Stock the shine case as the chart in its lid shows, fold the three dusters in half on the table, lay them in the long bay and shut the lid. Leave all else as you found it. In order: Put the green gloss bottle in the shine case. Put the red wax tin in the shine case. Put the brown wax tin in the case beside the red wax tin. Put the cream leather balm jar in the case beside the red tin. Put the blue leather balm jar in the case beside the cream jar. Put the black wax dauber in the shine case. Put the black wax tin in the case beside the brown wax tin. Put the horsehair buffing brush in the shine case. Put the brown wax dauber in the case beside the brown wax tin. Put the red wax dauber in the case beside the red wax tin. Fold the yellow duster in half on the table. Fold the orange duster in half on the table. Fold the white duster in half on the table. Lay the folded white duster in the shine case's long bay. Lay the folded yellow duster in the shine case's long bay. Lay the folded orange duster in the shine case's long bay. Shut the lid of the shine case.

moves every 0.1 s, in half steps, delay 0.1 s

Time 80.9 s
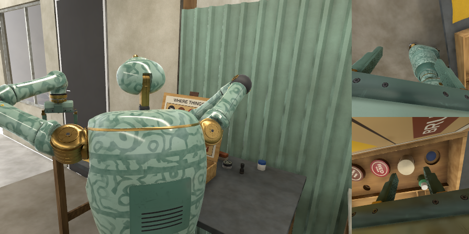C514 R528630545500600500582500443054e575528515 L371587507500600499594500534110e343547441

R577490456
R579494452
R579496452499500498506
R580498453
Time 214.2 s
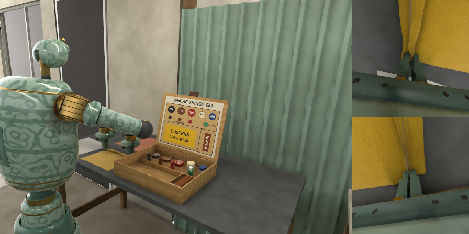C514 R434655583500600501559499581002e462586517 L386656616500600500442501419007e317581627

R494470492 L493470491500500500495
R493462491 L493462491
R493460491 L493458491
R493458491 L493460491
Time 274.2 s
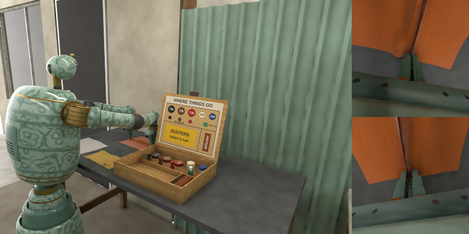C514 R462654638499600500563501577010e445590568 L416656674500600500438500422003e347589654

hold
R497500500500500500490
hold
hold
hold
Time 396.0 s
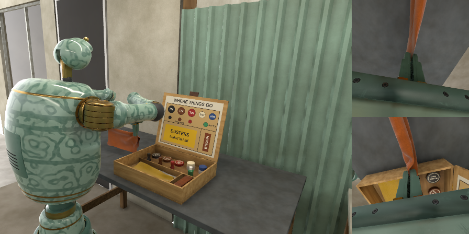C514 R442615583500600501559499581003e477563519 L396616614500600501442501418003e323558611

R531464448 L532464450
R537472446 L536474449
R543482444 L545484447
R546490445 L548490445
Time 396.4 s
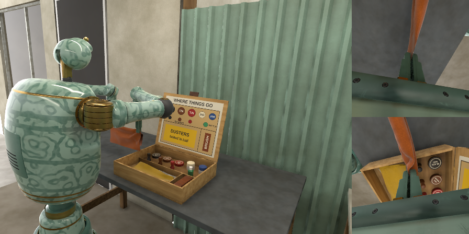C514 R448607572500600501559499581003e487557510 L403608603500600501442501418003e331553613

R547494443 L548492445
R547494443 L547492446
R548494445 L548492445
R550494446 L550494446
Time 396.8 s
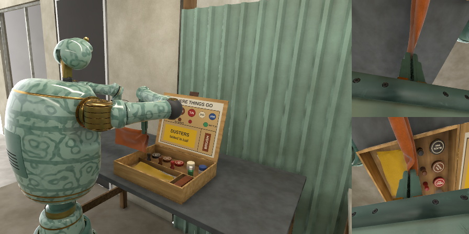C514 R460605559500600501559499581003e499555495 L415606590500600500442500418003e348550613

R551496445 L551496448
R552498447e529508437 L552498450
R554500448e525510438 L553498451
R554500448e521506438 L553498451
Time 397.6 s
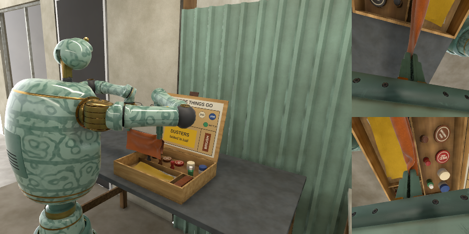C514 R481605539500600501559500581003e508557471 L436606570500600500442500418003e373547605

R549502452 L550500454
R544504459 L544502459
R536510467 L536510467
R528516474 L529516475
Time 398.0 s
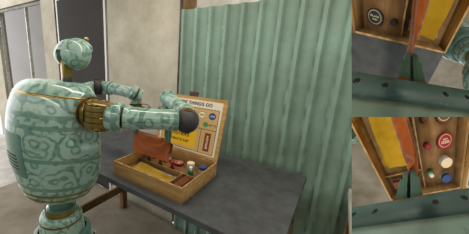C514 R493605528500600500559500581003e510559456 L448606559500600500442500418003e387547597

R520516480 L519518483
R516514485 L513514487
R507508492 L507508492
hold
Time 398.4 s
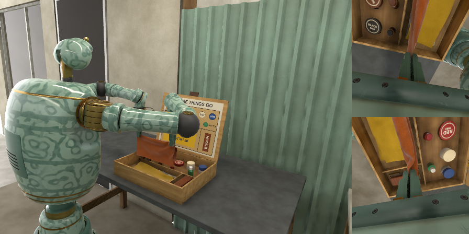C514 R497609524500600500559500581003e509560452 L452610556500600500442500418003e391549594

hold
hold
hold
hold
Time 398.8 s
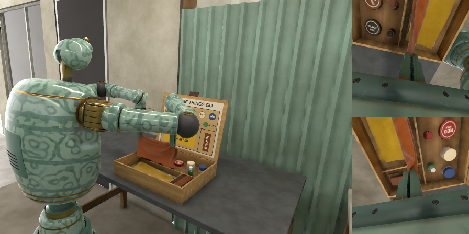C514 R497609524500600500559500581003e509560452 L452610556500600500442500418003e391549594

hold
hold
hold
hold
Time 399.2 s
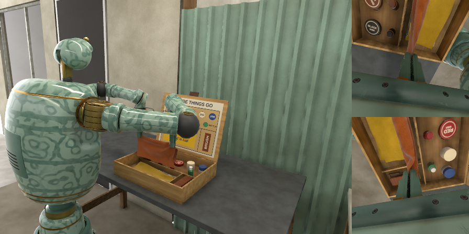C514 R497609524500600500559500581003e509560452 L452610556500600500442500418003e391549594

hold
R501504502 L501504502
R504508505 L502510503
R506514508 L505514506
R506518508 L506518508
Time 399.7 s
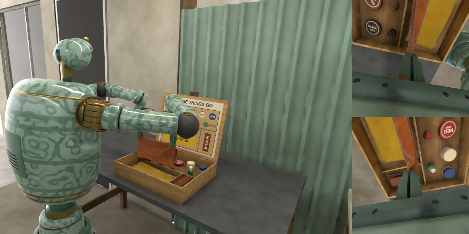C514 R497610525500600500559500581003e509561453 L453611556500600500442500418003e391550594

R506522511499500498500 L507522512
R508524514 L508526514
R508528514 L507530512
R507532509 L506532508
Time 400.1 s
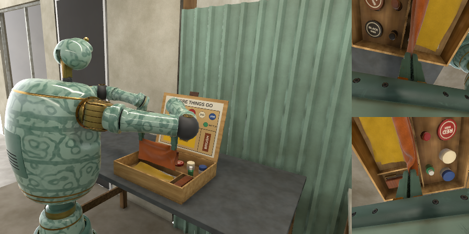C514 R499615527500600499559500581003e509563455 L454616558500600500442500418003e391554594

R502534503 L501534502500502500500
R498536497 L498536497
R494534492502500499500 L493534491502500499500
R489532486503500498500 L488532484503500498500
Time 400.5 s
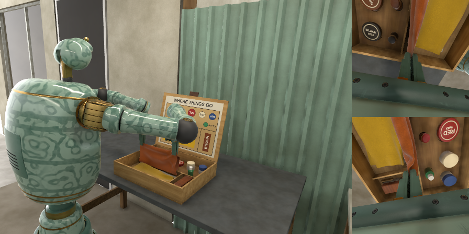C514 R500623528500600500559500581003e509568455 L455624559500600500442500419003e392560594

R487528480503500498500 L484526479503500498500
R483524475503500498500 L482524476503500498500
R480522475503500498500 L482522473503500498500
R480520475503500498500 L482520473503500498500
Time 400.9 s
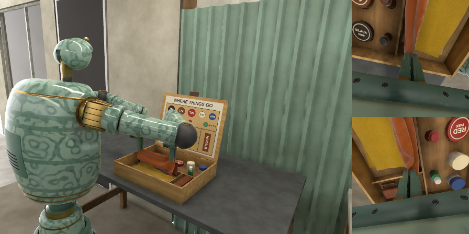C514 R497629524502600502559497581003e508571452 L452630555501600502442503419003e391562594

R480520475503500498500 L482522476504500499500
R480522475503500498500 L482524476503500498500
R483524475503500498500 L483524475503500498500
R482524476503500498500 L482522476505500496500
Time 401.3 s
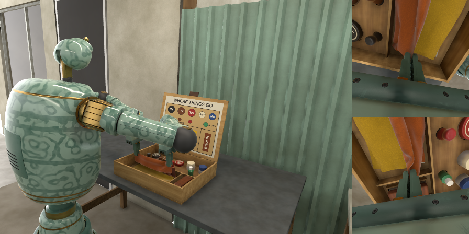C514 R493633519504600504559494581003e507572446 L448634550503600505442506419003e392565593

R483524475505500496500 L482524476
R483524478505500496500 L482526476503500498500
R483526478503500498500 L484526477503500498500
R484526479503500498500 L486526478503500498500
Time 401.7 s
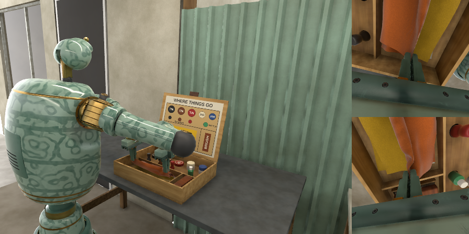C514 R490639514506600508558490581003e506574440 L445640545505600508442509419003e393567592

R487526480503500498500 L487526483503500498500
R487524483503500498500 L487524483503502498500
R488520484 L489522486
R490516487502500499500 L491518489502500499500
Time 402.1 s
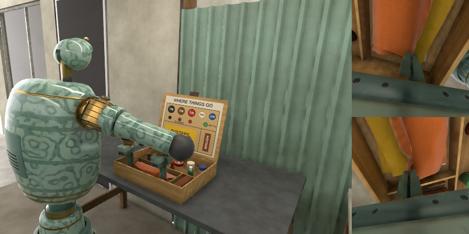C514 R486645510508599510558487580003e504576436 L441646540507599510442512420003e394571589

R493514491 L494514492
R494510492502500499500 L494510492502500499500
hold
hold
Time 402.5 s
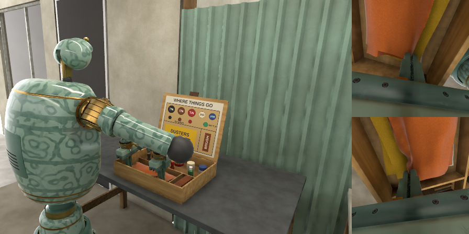C514 R485648508508599511558486580003e504577435 L440649538508599511442514420003e394573588

R500500500
L500500500
hold
R499500498 L498500497498500501500
R498500497 L494500495
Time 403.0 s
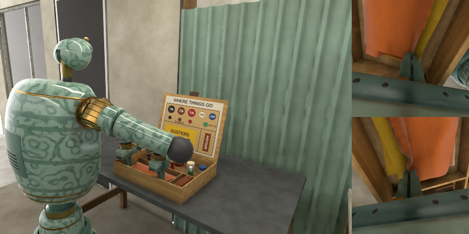C514 R485648508508599511558486580003e503577435 L440649538508599511442514420003e394573588

R498500497501500502500 L492500493497500502500
R498500497 L494500492497500502500
hold
L499500498
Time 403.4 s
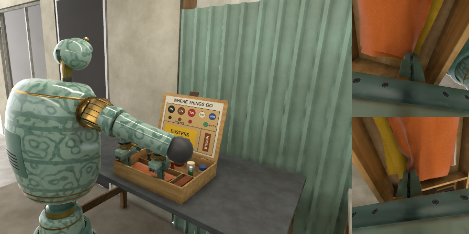C514 R485648507508599511558486580003e503577434 L439649537506599509442511419003e394573588

hold
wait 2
R499500498500500500517 L500500500500500500517
hold
hold
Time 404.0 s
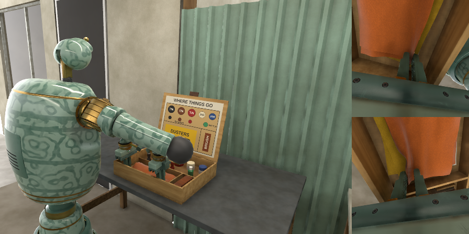C514 R485648507508599511558486580020e503577434 L439650537506599509442511419019e394573588

hold
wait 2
R500488503 L500490500
R501476504498500501506 L501480502498500501505
R503466508497500502500 L501470504
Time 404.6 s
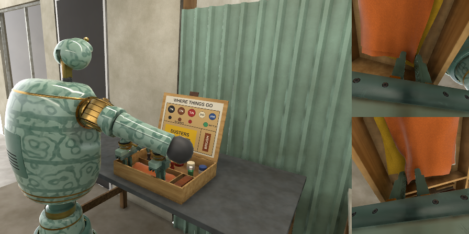C514 R485646507507599511558487580023e504576434 L440647537506599509442510419020e394572589

R507464509494500502510 L503466508497498502509
R518472524492500503500 L509464515495498504500
R527482535492500506505 L516466521492500506500
R529490538491500507500 L517472525492500506500
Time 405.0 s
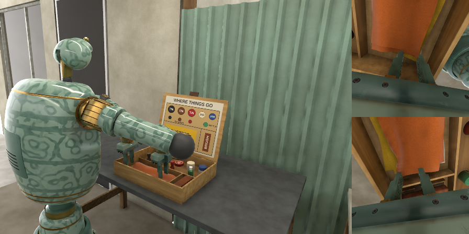C514 R488641511505600507558492581039e505575437 L441641540504600506442507419029e394568590

R527492535492500506504 L517478525494500505503
R521494527494500505500 L514484522494500505500
R517496519495500504500 L511488514495500504500
R509498511 L505494506
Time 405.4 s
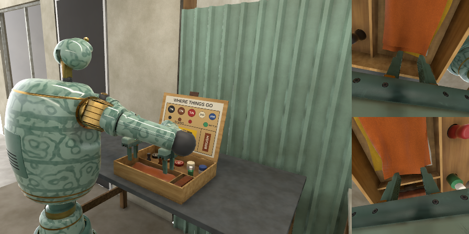C514 R493639518500600501558499581042e506575446 L445637545500600501442500418032e392566592

hold
L500498500
hold
hold
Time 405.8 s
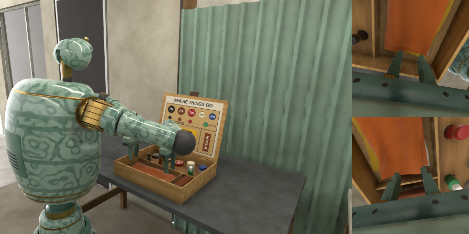C514 R494639519500600500559500581042e507575447 L445636545500600500442500418032e392566592

R502494499 L499494498
R500484497e496488498 L499484498e496482498
R499472498e493476498 L499472498e495466494
R497462500e492464499 L499462498e494454492
R497454500e494458499 L497456500e494448492
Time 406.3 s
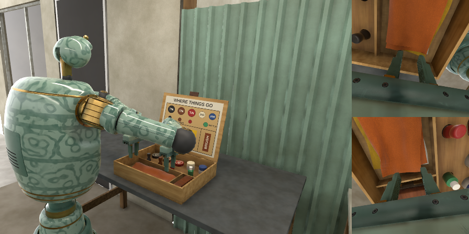C514 R494635519500600500559500581042e506570447 L445632545500600500442500418032e391559591

R500446500e494454499 L500448500e494442492
R500448500e494454499 L500448500e494444492
R499452498e494456499 L499452498e494448492
R499460498e494460499 L499458498e494456492
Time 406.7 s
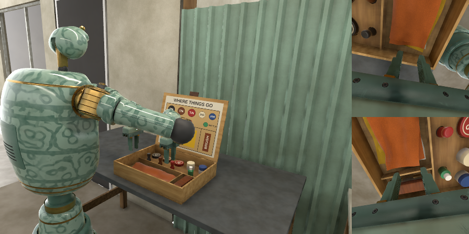C514 R494625519500600501558500581042e505563447 L445622545500600500442500418032e391550590

R500460500e494460499 L500460500e494456492
R500458500e494458499 L500458500e494454495
R500458500e494460499 L500458500e494456495
R498460501e494460499 L499460498e494460495
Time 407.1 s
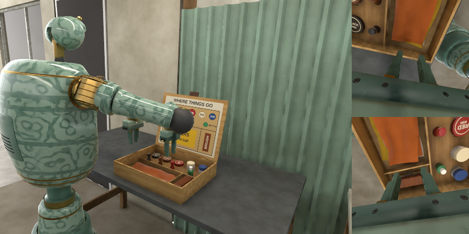C514 R494615519500600500559500581042e503552446 L445612545500600500442500418032e389538588

R497460500e494458499 L499460498e495458494
R499458498e494456499 L498456501e495454494
R500456500e494456499 L498456501e494454495
R500456500e494456499 L500456500e495454494
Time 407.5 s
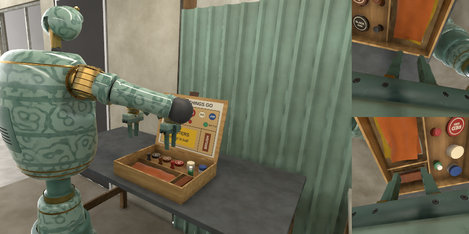C514 R494608519500600500558500581042e502545446 L445605545500600500442500418032e388531587

R499454498e496454498 L500454500e496452495
R500456500e497456500 L500456500e496454495
R500460500e497460500 L499460498e495460496
R499460498e497462500 L499462498e495462496
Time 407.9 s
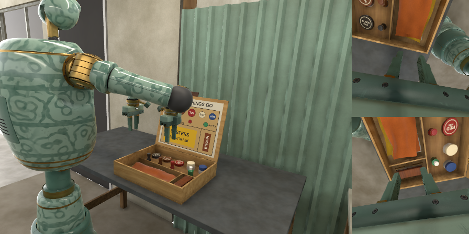C514 R494598519500600501559500581042e501535446 L445595545500600500442500418032e388521586

R497460500e497462500 L498462501e496460498
R498464501e496464501 L498464501e498462497
R500464500e496462501 L500462500e498462497
R500466500e496462501 L499466498e498464497
